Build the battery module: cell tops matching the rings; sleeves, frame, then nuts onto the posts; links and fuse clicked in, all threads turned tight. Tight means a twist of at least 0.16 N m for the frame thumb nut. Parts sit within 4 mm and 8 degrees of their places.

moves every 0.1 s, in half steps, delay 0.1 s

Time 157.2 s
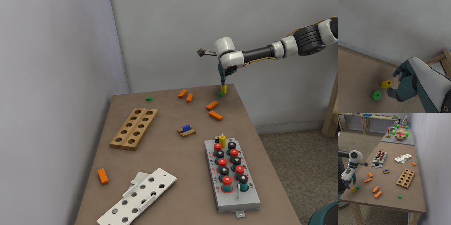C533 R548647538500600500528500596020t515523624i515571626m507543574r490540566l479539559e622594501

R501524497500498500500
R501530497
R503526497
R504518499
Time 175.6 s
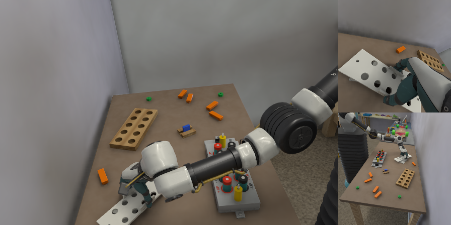C533 R461655383500600500425500566073t515503625i524591626m506591625r490540565l479539559e559598377

Ri499489500m500488499r500500497l501501497
Rr500500497l501500497
Rl500500498
Rr500500497l500500498
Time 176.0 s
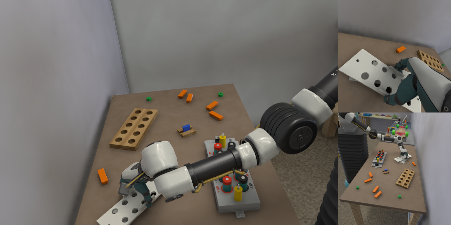C533 R461655383500600500425500566072t515504625i523591625m506591625r491540561l479540555e559598377

hold
Rr499501497l500501498
R502488499
R502474499
R503450497500492500500r500501499l500501499
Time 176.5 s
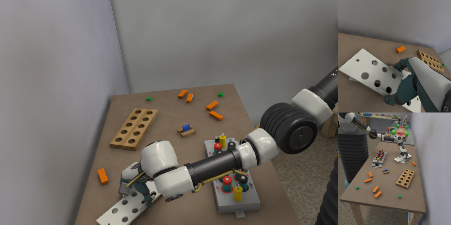C533 R461655383500600500425500566072t515504625i523591625m506591625r490541557l479540552e559598377

R509426495500480500500
R513410494500470500500
R515410493500466500500t500521499r500501499l500501499
R512426492502468499500
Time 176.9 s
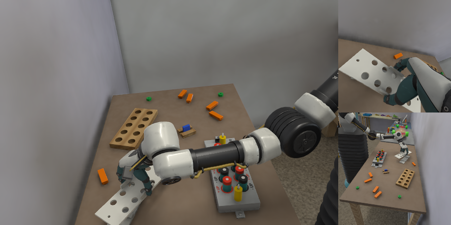C533 R462641382500600500416500555072t515504625i523591625m506591625r490541557l478541552e562602378

R508448493502476499500
R505468496500486500500
hold
hold
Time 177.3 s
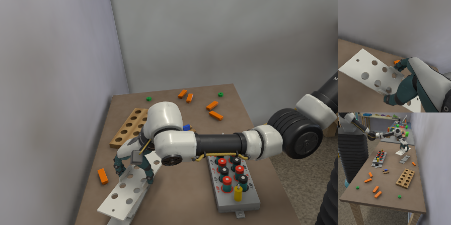C533 R463632381500600500409500542072t515504625i523591625m506591625r490542556l478542551e563603378

R504496499
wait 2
B496498501
B488495504
B478491507
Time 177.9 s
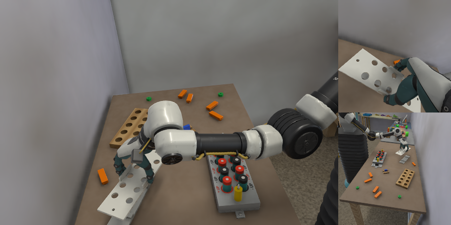C533 R463632381500600500409500542072t515504625i523591625m506591625r490542556l478542551e564603378

B469488510
B462485512
B455481514
B450479516
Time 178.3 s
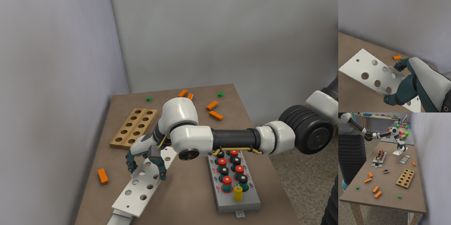C533 R474632384500600500408500540072t515504625i523591625m506591625r490542556l478542551e574604384

B445477517
B442476518
B441475518
B441475519
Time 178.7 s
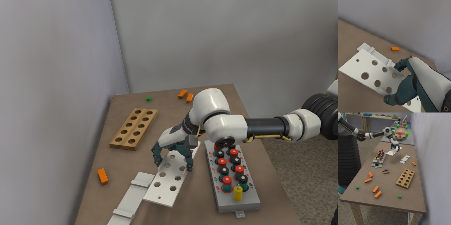C533 R492632390500600500406500535072t515504625i523591625m506591625r490542556l478542551e592603395

B443476519
B445477518
B448478516
B454481514
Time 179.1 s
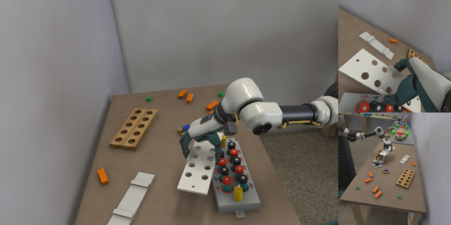C533 R512632397500600500405500530072t515504625i523591625m506591625r490542556l478542551e612603407

B461484512
B468487510
B476490508
B485494505
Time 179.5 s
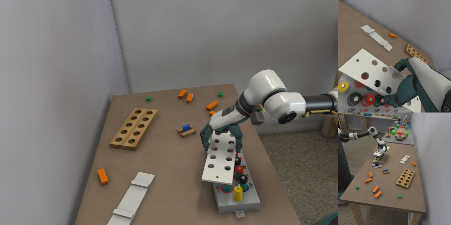C533 R526632403500600500404500526072t515504625i523591625m506591625r490542556l478542551e625603417

hold
hold
hold
hold
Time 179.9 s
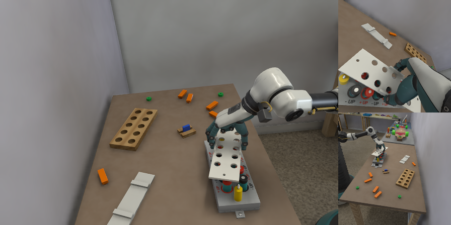C533 R529632405500600500403500525072t515504625i523591625m506591625r490542556l478542551e628603419

hold
hold
hold
hold
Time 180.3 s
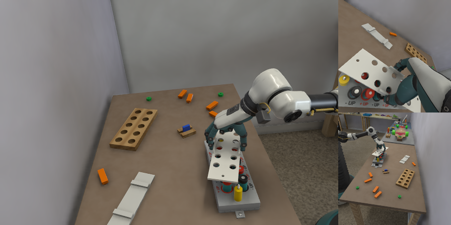C533 R529632405500600500403500526072t515504625i523591625m506591625r490542556l478542551e628603419

hold
hold
hold
R504494499500496500500
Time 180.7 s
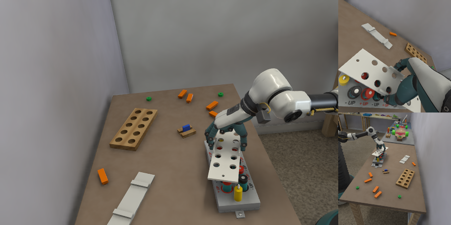C533 R529632405500600500403500525072t515504625i523591625m506591625r490542556l478542551e628603419

R506494498500490500500
R510494497500478500500
R511492494500470500500
R511496494500468500500
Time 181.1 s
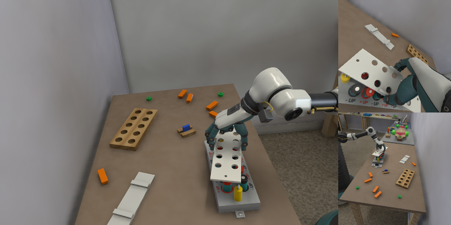C533 R530632404500600500402500519072t515504625i523591625m506591625r490542556l478542551e629604420

R511500494500470500500
R509512495500478500500
R505516496500488500500
R504512499
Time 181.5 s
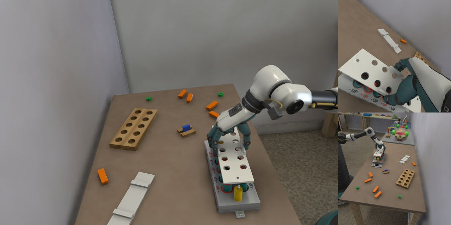C533 R531633403500600500400500499072t515504625i523591625m506591625r490542556l478542551e630606422

hold
hold
hold
R501500497501500502500
R499504496503498501500
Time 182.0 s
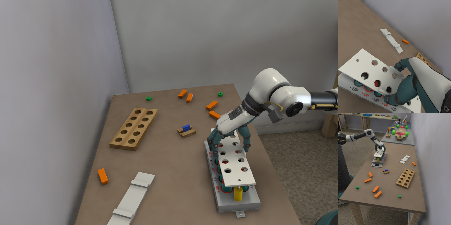C533 R531635403500600500400500497072t515504625i523591625m506591625r490542556l478542551e630607423

R499506496
R499504498
R502506499
R502506499
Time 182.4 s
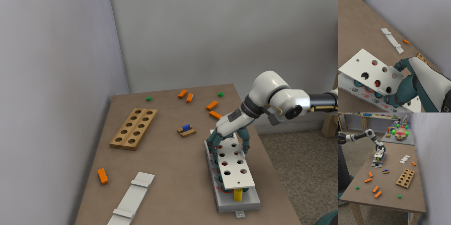C533 R531637403500600501400500496072t515504625i523591625m506591625r490542556l478542551e630607423

R502504499
hold
R504496499
hold
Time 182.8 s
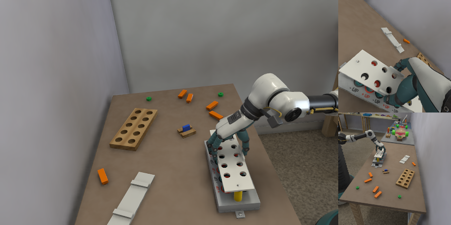C533 R531638403500600501400500496072t515504625i523591625m506591625r490542556l478542551e631607423

hold
R502492499
R502486499
R502482499
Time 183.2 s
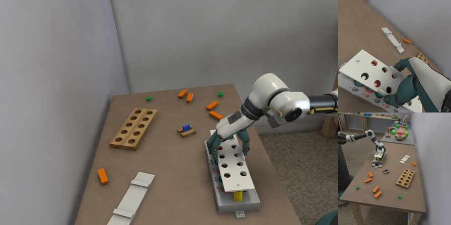C533 R531638403500600501400500496072t515504625i523591625m506591625r490542556l478542551e631607423

R502482499
hold
hold
hold
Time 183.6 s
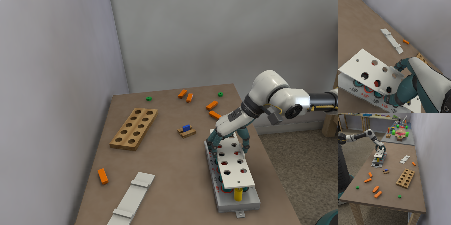C533 R531636403500600501400500496072t515504625i523591625m506591625r490542556l478542551e630607423

R504496499
R504498499500502500500
R504500499
R504504499
R504506499
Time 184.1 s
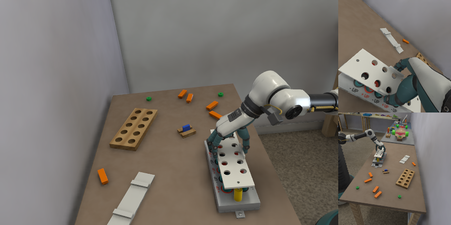C533 R531636403500600501400500497072t515504625i523591625m506591625r490542556l478542551e630607423

R504508499
hold
hold
hold
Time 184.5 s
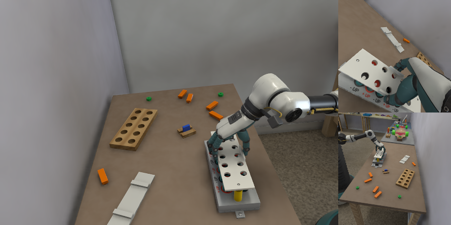C533 R531638403500600501400500497072t515504625i523591625m506591625r490542556l478542551e631607423

R502500499
R502508499
R502512499t501521499i500488501m499488499r500501500
R502512499
hold
